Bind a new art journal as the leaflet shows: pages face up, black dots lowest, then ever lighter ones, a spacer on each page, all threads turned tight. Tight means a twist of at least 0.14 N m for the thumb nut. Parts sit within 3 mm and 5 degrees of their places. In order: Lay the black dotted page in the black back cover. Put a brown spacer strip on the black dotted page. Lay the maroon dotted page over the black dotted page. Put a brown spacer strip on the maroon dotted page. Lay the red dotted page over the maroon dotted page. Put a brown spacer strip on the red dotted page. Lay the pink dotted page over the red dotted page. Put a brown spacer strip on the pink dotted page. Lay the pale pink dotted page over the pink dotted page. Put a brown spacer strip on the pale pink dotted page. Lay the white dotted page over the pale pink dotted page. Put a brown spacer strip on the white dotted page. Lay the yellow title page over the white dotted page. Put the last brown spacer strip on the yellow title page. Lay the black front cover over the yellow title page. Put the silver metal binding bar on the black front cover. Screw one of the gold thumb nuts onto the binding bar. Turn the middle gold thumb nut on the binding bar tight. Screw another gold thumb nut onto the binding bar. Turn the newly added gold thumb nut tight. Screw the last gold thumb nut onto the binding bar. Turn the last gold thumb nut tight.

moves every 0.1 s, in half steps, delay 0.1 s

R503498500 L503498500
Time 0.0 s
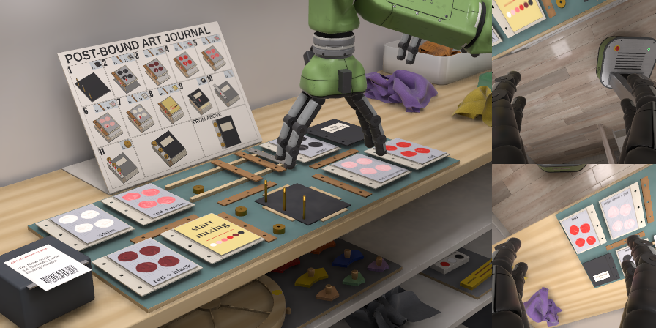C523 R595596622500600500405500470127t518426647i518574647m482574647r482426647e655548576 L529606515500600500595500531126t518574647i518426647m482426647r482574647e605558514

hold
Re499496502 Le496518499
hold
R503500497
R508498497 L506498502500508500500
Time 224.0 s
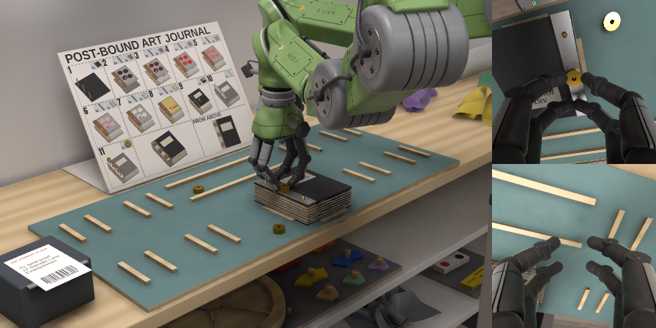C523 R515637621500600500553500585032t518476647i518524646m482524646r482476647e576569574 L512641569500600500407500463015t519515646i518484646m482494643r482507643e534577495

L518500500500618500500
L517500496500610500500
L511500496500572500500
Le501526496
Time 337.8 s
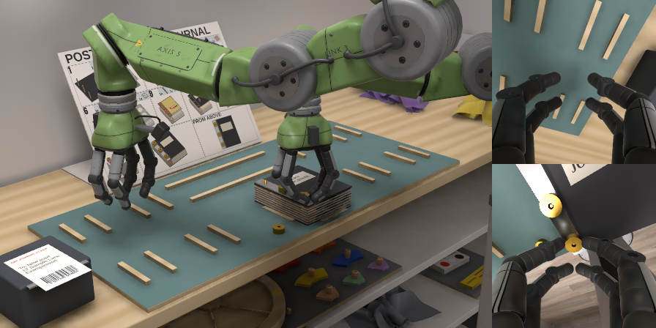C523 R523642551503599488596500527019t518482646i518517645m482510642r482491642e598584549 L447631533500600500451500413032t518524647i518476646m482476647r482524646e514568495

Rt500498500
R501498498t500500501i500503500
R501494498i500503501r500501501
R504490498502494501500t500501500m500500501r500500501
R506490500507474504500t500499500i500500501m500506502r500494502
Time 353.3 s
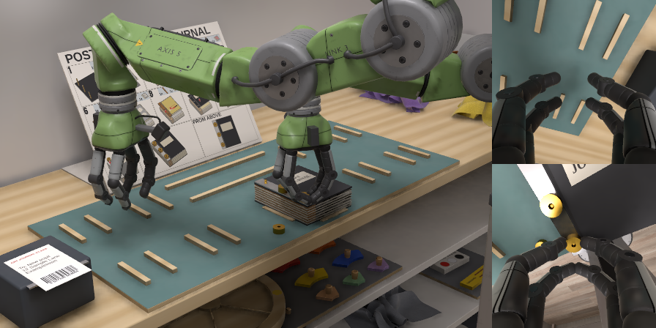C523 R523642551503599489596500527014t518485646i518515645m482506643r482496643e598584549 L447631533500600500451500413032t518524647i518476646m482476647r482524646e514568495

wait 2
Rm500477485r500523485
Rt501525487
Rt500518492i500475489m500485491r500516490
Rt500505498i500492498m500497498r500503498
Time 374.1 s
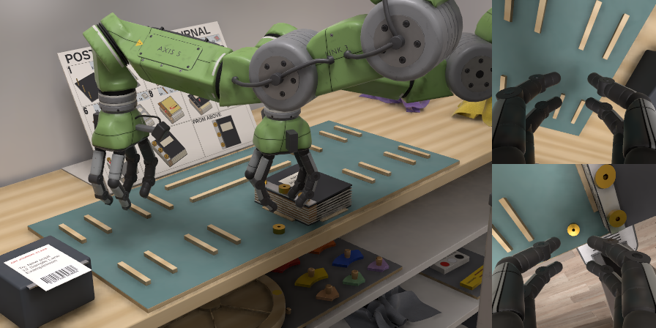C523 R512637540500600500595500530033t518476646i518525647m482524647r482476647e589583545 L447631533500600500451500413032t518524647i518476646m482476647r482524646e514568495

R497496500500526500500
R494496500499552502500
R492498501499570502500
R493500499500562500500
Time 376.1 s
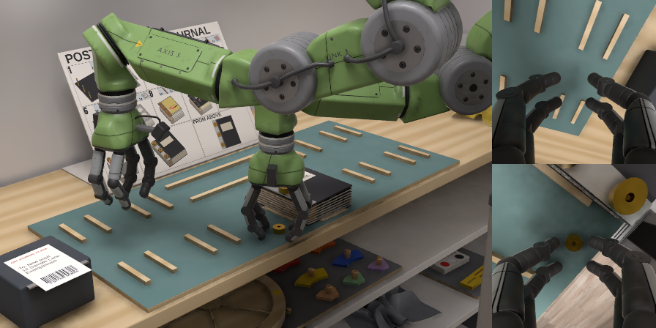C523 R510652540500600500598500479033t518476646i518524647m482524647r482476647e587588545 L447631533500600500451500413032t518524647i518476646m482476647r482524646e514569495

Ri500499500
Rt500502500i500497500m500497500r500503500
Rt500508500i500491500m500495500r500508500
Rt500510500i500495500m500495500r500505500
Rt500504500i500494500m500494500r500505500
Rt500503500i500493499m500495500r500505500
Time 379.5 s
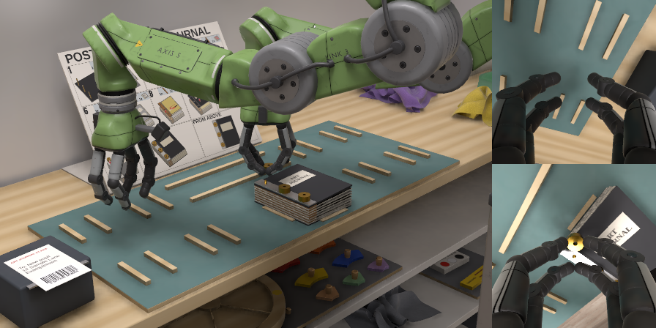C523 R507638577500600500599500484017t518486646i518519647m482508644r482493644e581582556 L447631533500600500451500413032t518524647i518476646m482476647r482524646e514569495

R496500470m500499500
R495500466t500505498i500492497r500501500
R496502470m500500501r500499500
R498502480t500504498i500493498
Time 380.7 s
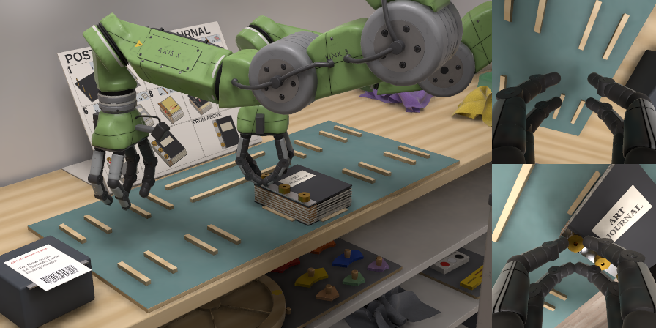C523 R505640570500600500599500484016t518487646i518518646m482507644r482494644e580583554 L447631533500600500451500413032t518524647i518476646m482476647r482524646e514569495

Ri500490497m500498499r500502499
Ri500491497m500499499
Rt500505498r500501499
Rm500499500r500501500
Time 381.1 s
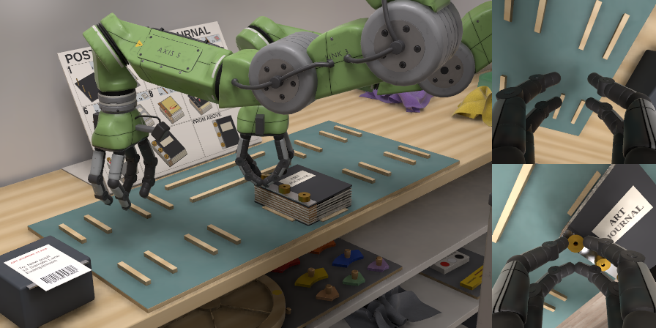C523 R505640570500600500599500484017t518487646i518519647m482507644r482494644e580583554 L447631533500600500451500413032t518524647i518476646m482476647r482524646e514569495

hold
R501502498500516500500t500507498i500489497m500497499r500503499
R496502502500558500500
R490502505500596500500t500506498i500490497
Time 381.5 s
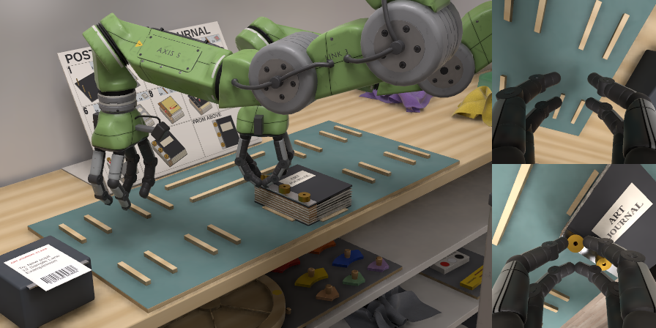C523 R505641570500600500597500476016t518487646i518518647m482507644r482494644e580583554 L447631533500600500451500413032t518524647i518476646m482476647r482524646e514569495

R489500509500614500500i500491498m500499500r500501500
R491500513500614500500t500504498i500493498m500501500r500499500
R494500516499614502500
R497500519499614502500t501503499i499494498m500502501r500498501
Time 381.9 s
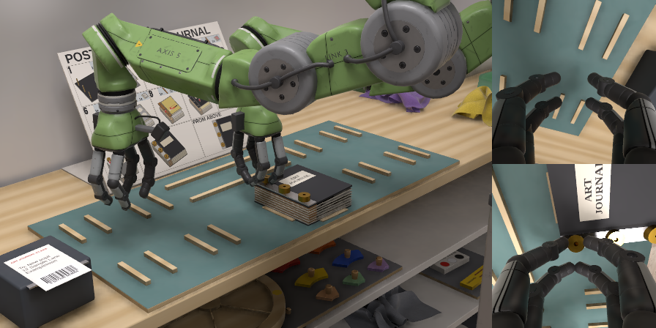C523 R502641572500600500551500414017t518487646i518519647m482508644r482493644e577584555 L447631533500600500451500413032t518524647i518476646m482476647r482524646e514569495

R502500520500614500500i499492498m500500501r500499500
R504500520500614500500t500505498i499489496m500497499r500503499
R507500516500614500500
R511500515500614500500t500504499i499490497m500498499r500502500
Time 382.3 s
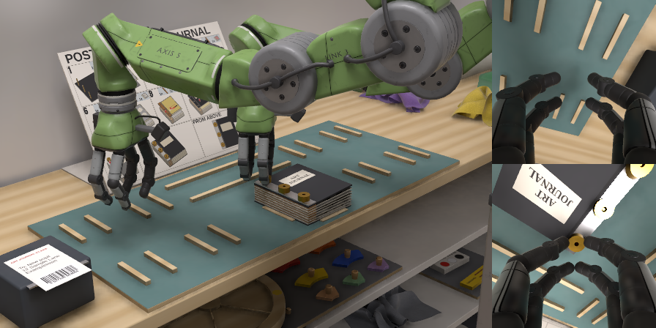C523 R502641576500600500472500404017t518487646i518519647m482508644r482493644e576585556 L447631533500600500451500413032t518524647i518476646m482476647r482524646e514569495

R514500515500614500500
R516500511502614501500
R519500508500614500500t500503499i499492498m500501500r500500499
R519500506500614500500t500502499i500494498m500502500r500498500
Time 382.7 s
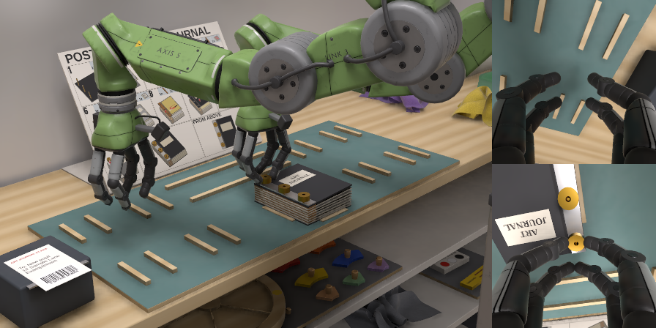C523 R505641578500600500411500454017t519487646i518519647m482507644r482493644e578587557 L447631533500600500451500413032t518524647i518476646m482476647r482524646e514569495

R519500503500614500500i500495499m500503501r500497501
R520500498500614500500m500502501
R519500493500614500500t500505498i500492498m500498500r500501500
R515500492500598500500t500506497i500490497m500496498r500504498
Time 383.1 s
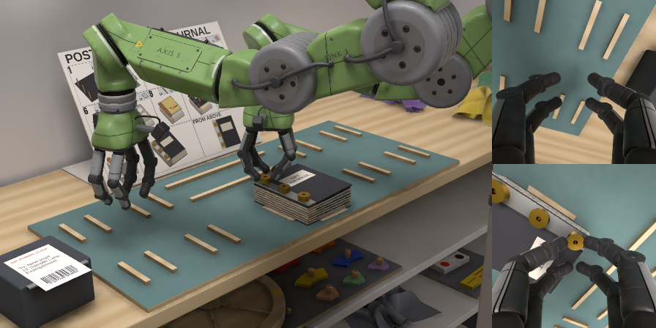C523 R508641578500600500406500534018t519486646i518519647m482510645r482491645e581589556 L447631533500600500451500413032t518524647i518476646m482476647r482524646e514569495

R510500495500556500500i500491497
Rt500506498m500498499
Rt500508498i500490497m500497499r500503499
Rt500509497i500487496m500494498r500506498
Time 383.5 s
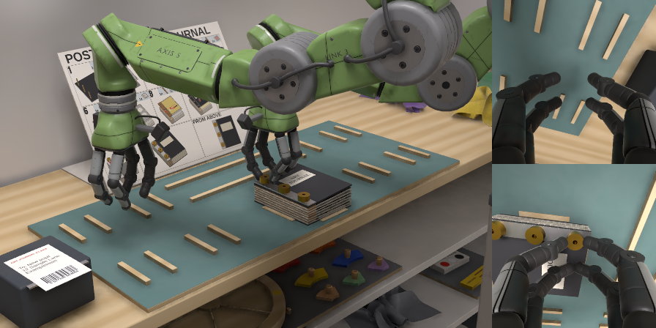C523 R509641577500600500423500564017t519486646i518518647m482507644r482494644e583590556 L447631533500600500451500413032t518524647i518476646m482476647r482524646e514569495

Rt500506498i500492498m500497499r500503499
Rt500501499i500499500m500500499r500500499
R499496502500484500500t500499500i500501500m500501500r500499500
R492490506500442500500t500498500i500502500m500502500r500498500
R487486510500404500500t500498499i500502499m500503500r500497500
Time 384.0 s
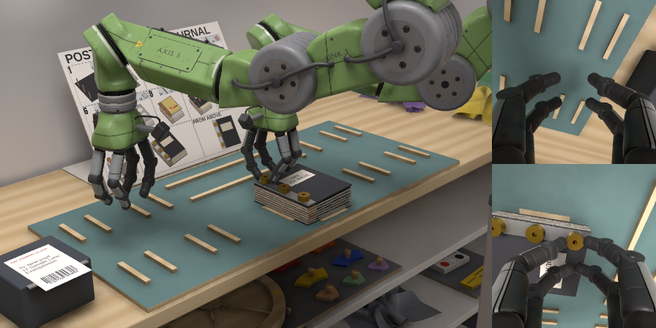C523 R509641578500600500418500557019t519484646i518519647m482508644r482493644e583590556 L447631533500600500451500413032t518524647i518476646m482476647r482524646e514569495

R485486508500388500500t500498499i500503499m500504500r500496500
R485490503500386500500t500495500i500504500m500509501r500491501
R484494497502386501500t500496501i500502500m500509502r500490502
R485496493502386501500i500500501m500508502r500491502
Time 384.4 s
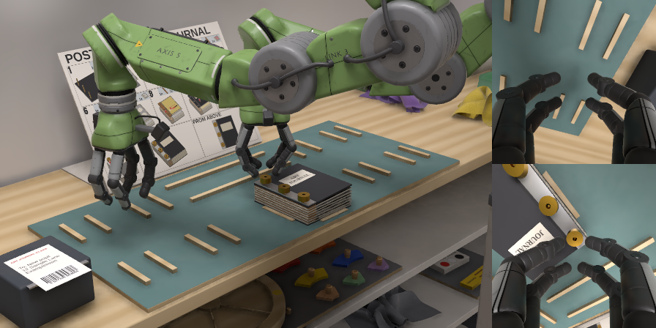C523 R505638579500600500402500482026t519481646i518522646m482514644r482487644e579587557 L447631533500600500451500413032t518524647i518476646m482476647r482524646e514569495

R488498490500386500500i500499500m500506502r500494502
R489498488500386500500
R492500485500386500500r500498501
R496500483500386500500
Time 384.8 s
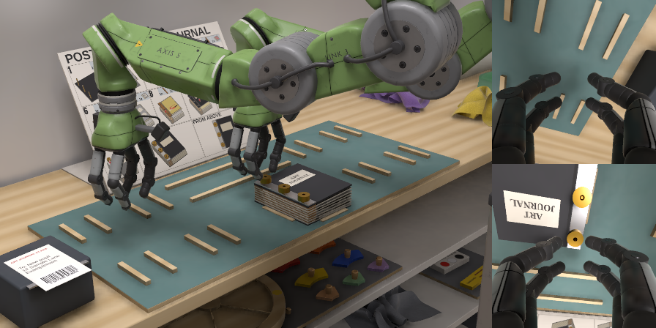C523 R502638577500600500446500416027t519479647i518522647m482521646r482480646e576585557 L447631533500600500451500413032t518524647i518476646m482476647r482524646e514569495

R499498483500386500500
R503498481500386500500
R507500482499386502500
R510498482499386502500
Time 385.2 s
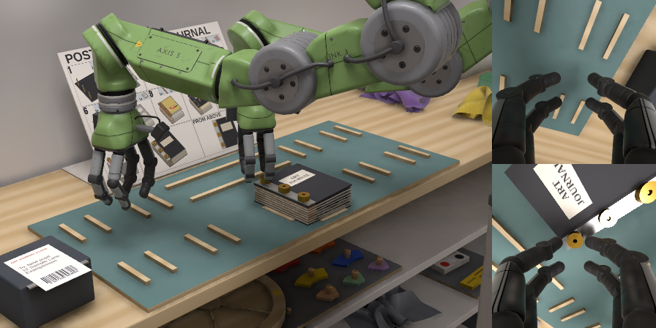C523 R502638573500600500524500403027t519479647i518522647m482521646r482479647e576584556 L447631533500600500451500413032t518524647i518476646m482476647r482524646e514569495

R513498485500386500500
R515502489500386500500
R518508492500386500500
R516508493500404500500
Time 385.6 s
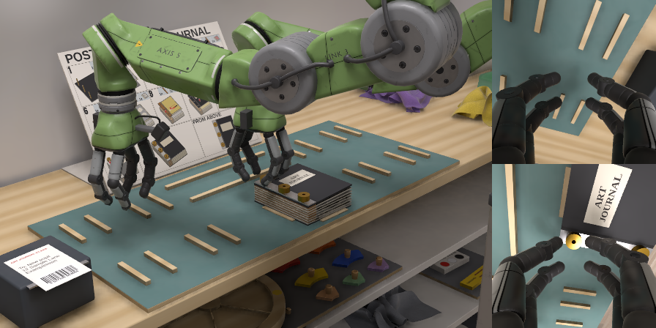C523 R504639571500600500588500452027t519479647i518522647m482521646r482479647e579583554 L447631533500600500451500413032t518524647i518476646m482476647r482524646e514569495

R511504496500444500500
R506502500
hold
hold
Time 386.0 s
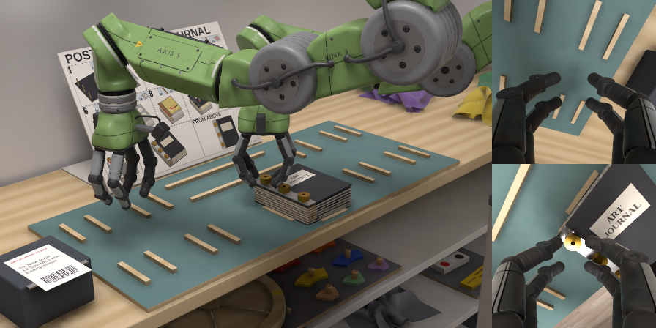C523 R506640570500600500599500485027t519479647i518522647m482521646r482479647e581583554 L447631533500600500451500413032t518524647i518476646m482476647r482524646e514569495

R501500498t500505500i500496500m500496500r500504500
Ri500495500m500495500r500505500
R501502498t500505500r500505500
R500502500502508501500t500500499i500495500m500495500r500505500
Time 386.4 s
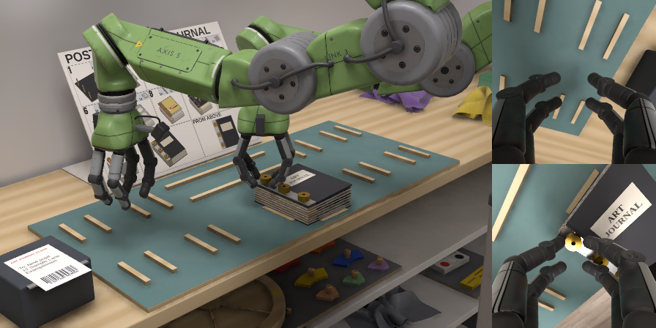C523 R505640570500600500599500484021t519482647i518518647m482518646r482482647e581583554 L447631533500600500451500413032t518524647i518476646m482476647r482524646e514569495

R496502502502546501500t500503499i500496499m500497499r500503499
R490500505499586502500t500507498i500491497m500493497r500507497
R488498508499608502500t500509497i500488495m500490496r500510496
R488498511500614500500t500509497i500488495m500491496r500509496
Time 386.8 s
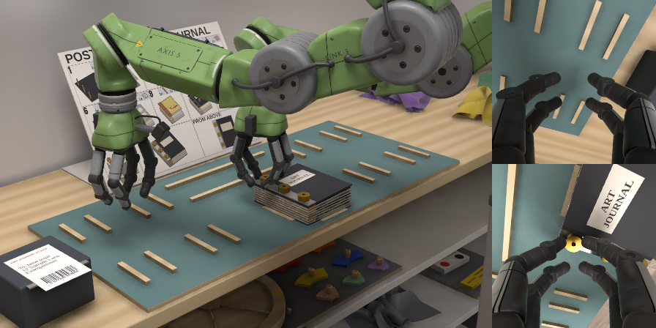C523 R504641570500600500584500446017t519484646i518517647m482512645r482488645e579584554 L447631533500600500451500413032t518524647i518476646m482476647r482524646e514569495

R491498513500614500500t500510497i500486495m500493498r500508498
R494498516500614500500
R496498517500614500500t500509497r500504499
R500498518500614500500t500508497r500503498
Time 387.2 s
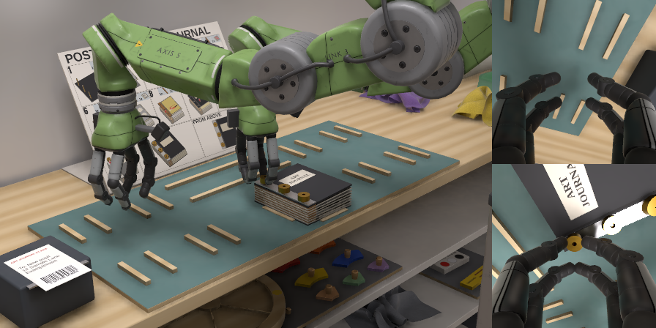C523 R502641573500600500519500402016t518485646i518517646m482507643r482494644e577584555 L447631533500600500451500413032t518524647i518476646m482476647r482524646e514569495

R504498517502614501500t500507497i500488496m500498499r500501499
R507498516502614501500t500505498i500490497m500500499r500499500
R510498516500614500500i500491497m500501500
R514500515500614500500
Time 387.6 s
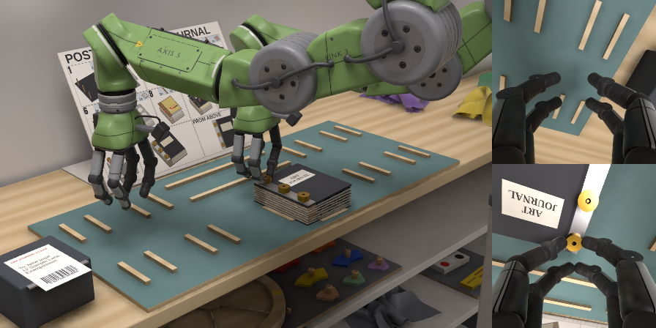C523 R502641577500600500441500419016t519485647i518517647m482507643r482493644e576585556 L447631533500600500451500413032t518524647i518476646m482476647r482524646e514569495

R516500511500614500500t500507498i500489496m500498500r500502500
R519500508500614500500t500508497i500488495m500497499r500503499
R520500504500614500500
R520500501502616501500t500508497i500489496m500498499r500501499
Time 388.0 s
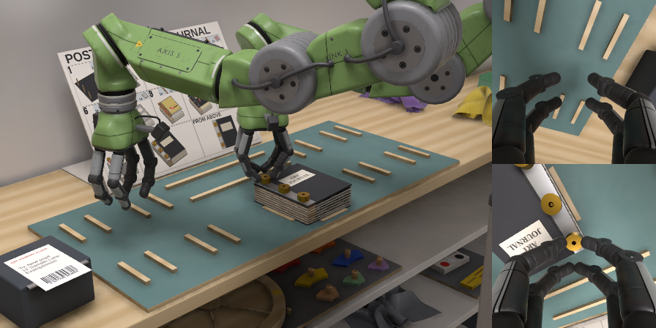C523 R505641579500600500401500487016t519485647i518516646m482507643r482493644e578587557 L447631533500600500451500413032t518524647i518476646m482476647r482524646e514569495

R520500498500616500500t500507498i500490497m500499500
R518498494500606500500i500491497
R511500496500568500500t500507497
R506500500500528500500m500500499r500500501
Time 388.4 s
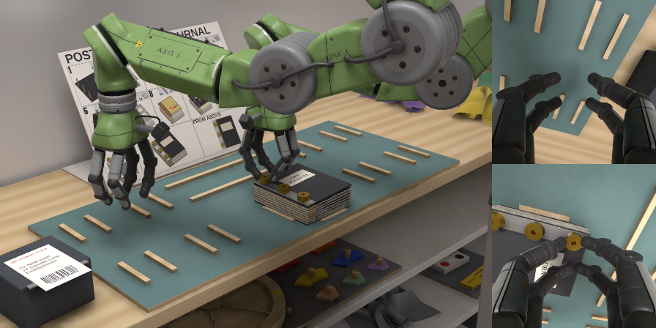C523 R509641578500600500420500560016t519484647i518516646m482507644r482493643e581589556 L447631533500600500451500413032t518524647i518476646m482476647r482524646e514569495

Rt500505498i500493498m500502501r500498501
Rt500507498i500492497m500501500r500499500
Rt500506498i500493498m500499500r500501499
R503498500t500502499i500498499
R502496501502492501500t500499500i500501500m500500499r500500501
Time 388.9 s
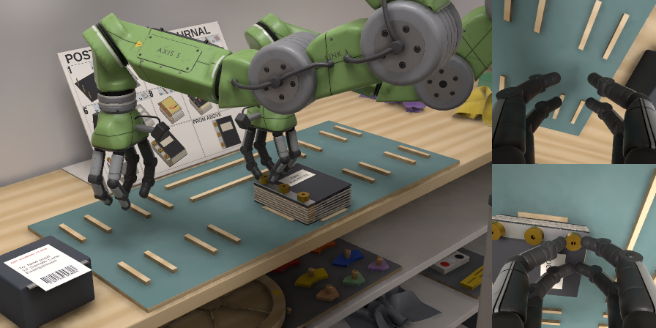C523 R509641578500600500423500564017t519484647i518516646m482508644r482492644e582590556 L447631533500600500451500413032t518524647i518476646m482476647r482524646e514569495

R496492505502454501500i500501500m500501500r500498501
R491490508500412500500t500498500i500502500m500503500
R488488505500390500500t500498500i500503500m500503501r500497500
R486492501500388500500t500495499i500505500m500508501r500492500
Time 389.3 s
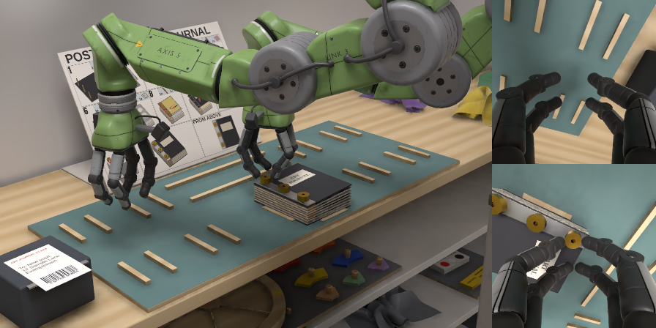C523 R507639579500600500404500528021t519482647i518518647m482509644r482491645e581589556 L447631533500600500451500413032t518524647i518476646m482476647r482524646e514569495

R484494497500386500500t500497500i500503500m500509502r500490501
R485496495500386500500m500509502r500491502
R487498491500386500500m500506502r500494502
R489500488500386500500m500504501
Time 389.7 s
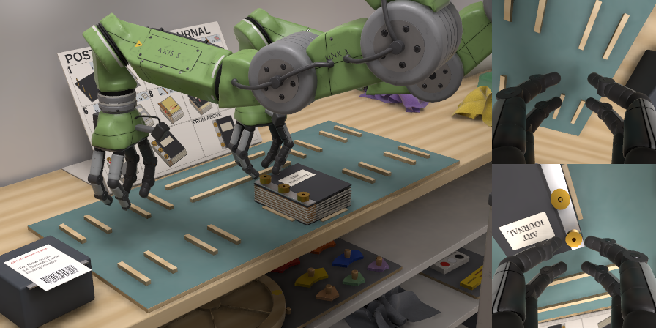C523 R504639578500600500414500450028t519478647i518521647m482518646r482481646e577586557 L447631533500600500451500413032t518524647i518476646m482476647r482524646e514569495

R492500485500386500500r500498501
R496498483500386500500
R499498483500386500500r500499500
R502498483499386502500
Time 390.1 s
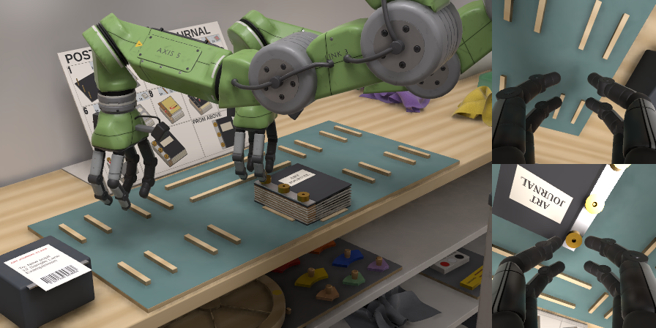C523 R502639575501600500478500402028t519478647i518521647m482521646r482479647e576585556 L447631533500600500451500413032t518524647i518476646m482476647r482524646e514569495

R504498483499386502500
R509500484500386500500
R510498485502386501500
R515500486500386500500
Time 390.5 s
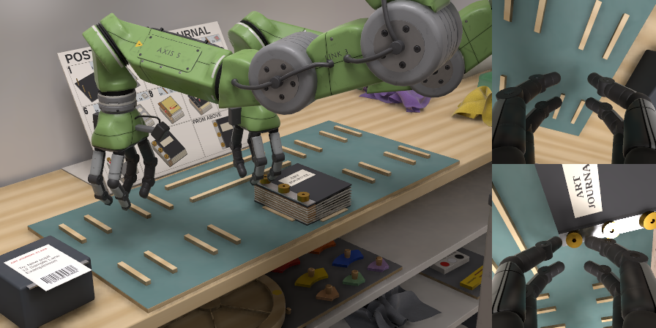C523 R502639572500600500556500417028t519478647i518521647m482521646r482479647e577584555 L447631533500600500451500413032t518524647i518476646m482476647r482524646e514569495

R518504489500386500500
R518510494500394500500e517492496 Le499502502
R513508498500432500500
R506502500500472500500
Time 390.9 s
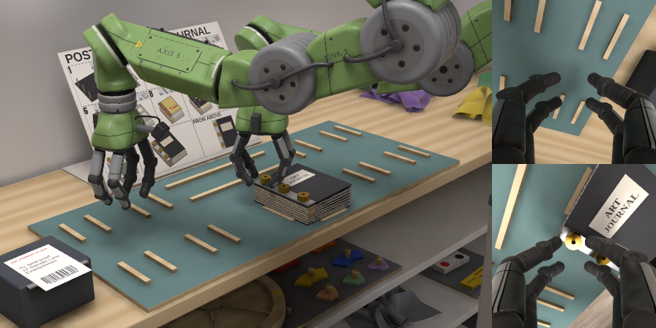C523 R505640570500600500598500479028t519478647i518521647m482521646r482479647e580583554 L447630533500600500451500413032t518524647i518476646m482476647r482524646e514570495

hold
hold
Rt500504499i500497500m500498500r500503500
R501500498t500506499i500495500m500496500r500505500
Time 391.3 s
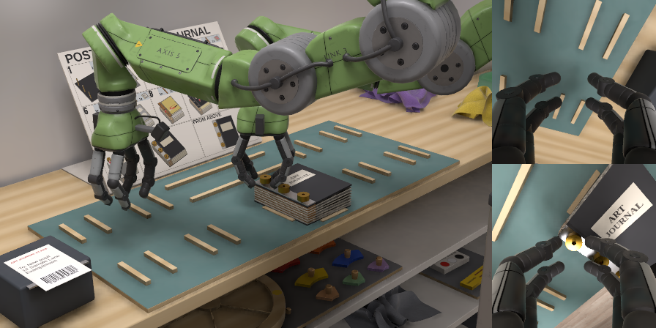C523 R505640570500600500599500485027t519478647i518521647m482521646r482479647e580582554 L447631533500600500451500413032t518524647i518476646m482476647r482524646e514570495

R503502500t500506500r500505500
R502502501499508502500t500504500i500495500m500496500r500505500
R495502503499546502500t499500500i500499500m500498500r500501500
R489500504500586500500t500503498i500494498m500496499r500505498
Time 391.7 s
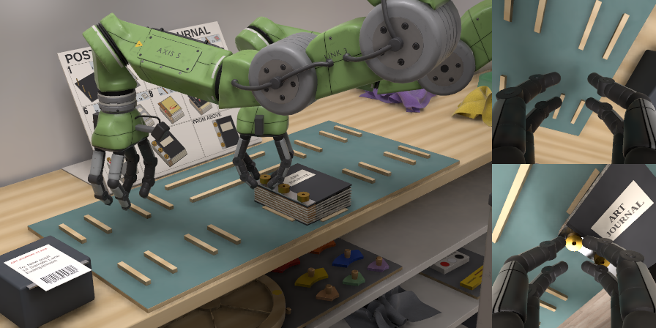C523 R505641570500600500598500479019t519483647i518518647m482517646r482484647e580582554 L447631533500600500451500413032t518524647i518476646m482476647r482524646e514570495

R488500508500608500500t500507497i500489496m500492497r500509496
R488498511500614500500t500509496i500485494m500489495r500512495
R491498513500616500500t500508497
R494498516500614500500t500508497m500494498
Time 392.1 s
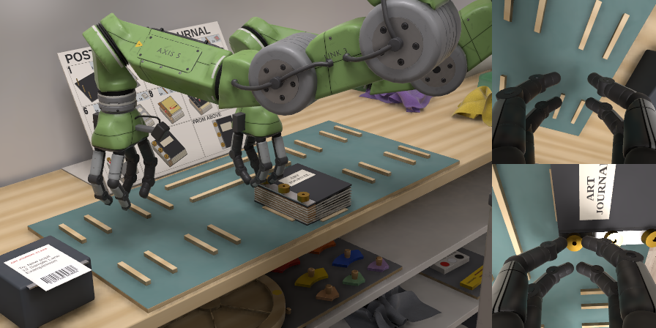C523 R502641572500600500556500417016t518485646i518517646m482508643r482493643e578583555 L447631533500600500451500413032t518524647i518476646m482476647r482524646e514570495

R498498517502614501500i500486495
R500498518502614501500
R504498517500614500500
R507498516500614500500
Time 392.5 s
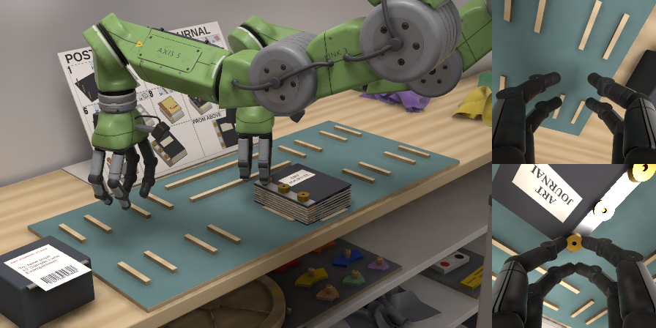C523 R501641575500600500478500402016t518485646i518517646m482507643r482494643e576584556 L447631533500600500451500413032t518524647i518476646m482476647r482524646e514570495

R510498516500614500500
R512498513500614500500
R516498511500614500500
R518498507502616501500
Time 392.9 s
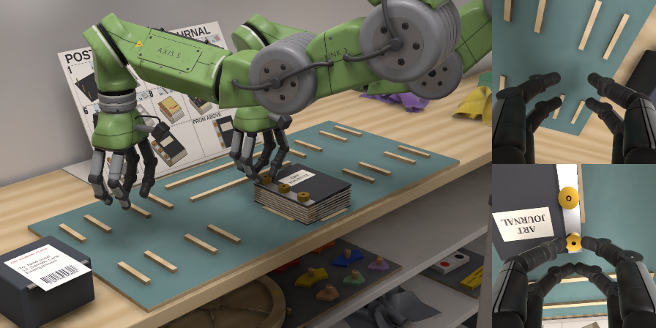C523 R503641578500600500414500449016t518484646i518516646m482507643r482494643e577585557 L447631533500600500451500413032t518524647i518476646m482476647r482524646e514570495

R519498506502616501500
R520498501500614500500
R518500497500614500500
R517500496500606500500
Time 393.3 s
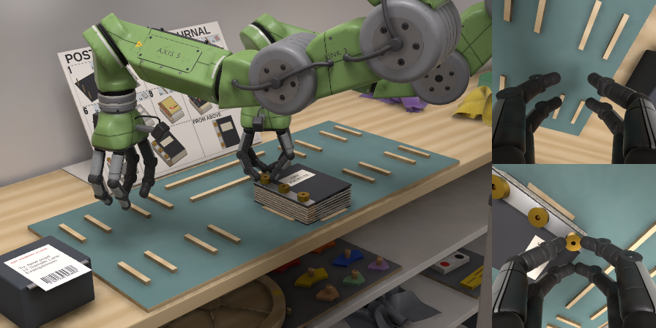C523 R507641578500600500404500528016t518484646i518515646m482507643r482494643e580587557 L447631533500600500451500413032t518524647i518476646m482476647r482524646e514570495

R511498496500570500500
hold
Ri499489496
hold
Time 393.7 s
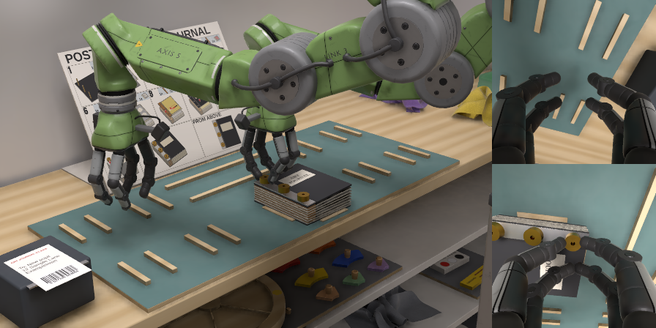C523 R508641578500600500423500564016t518484646i518515646m482507643r482494643e582589556 L447631533500600500451500413032t518524647i518476646m482476647r482524646e514570495

Rt500507498i499491497m500498499r500502499
Rt500502499i500497499m500499500r500501500
R502496501502492501500t500499500i500501500m500501500r500499500
R496492505500454500500t500499500r500499500
R492488506500414500500t500499500i500502500m500502500r500498500
R486488507499390502500t500498500i500502500m500503500r500497500
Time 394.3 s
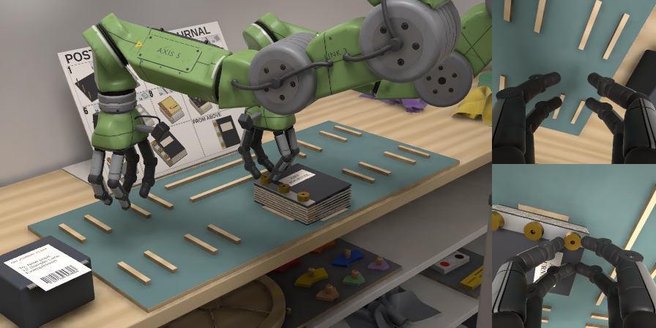C523 R508640578500600500412500547020t518481647i518516646m482508643r482493643e581588556 L447631533500600500451500413032t518524647i518476646m482476647r482524646e514570495

R486492501500386500500t500497500i500504500m500504500r500496500
R484494497500386500500t500498500i500504500m500508502r500491502
R485496495500386500500m500509503r500490503
R488498492500386500500m500508503r500491503
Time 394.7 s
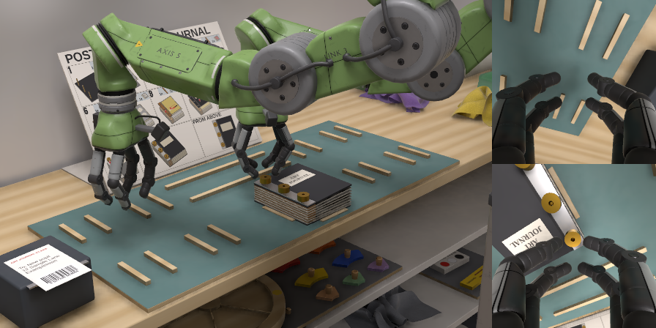C523 R504639579500600500405500468026t518479647i518520646m482514644r482487644e578586557 L447631533500600500451500413032t518524647i518476646m482476647r482524646e514570495

R489498488500386500500i500501500m500505502r500494502
R492500485500386500500m500503501
R495498485500386500500
R500500482500386500500
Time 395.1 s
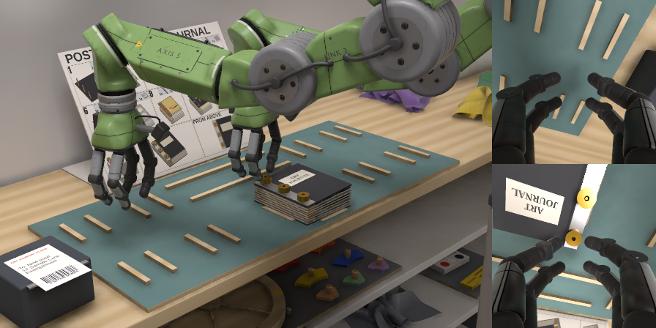C523 R501639576500600500459500409027t518479647i518521646m482520647r482480646e576584557 L447631533500600500451500413032t518524647i518476646m482476647r482524646e514570495

R500498482499386502500m500501500r500499500
R504498483499386502500
R509498484502386501500
R513500485502386501500
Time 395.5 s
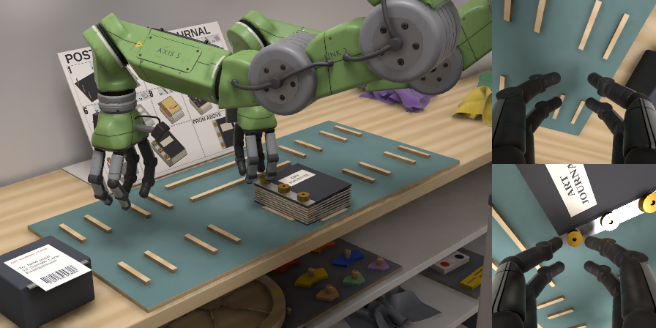C523 R501638573500600500538500407027t518479647i518521646m482521647r482479646e576583555 L447631533500600500451500413032t518524647i518476646m482476647r482524646e514570495

R515500486500386500500
R516504490500386500500
R516508493500394500500
R514508496500432500500
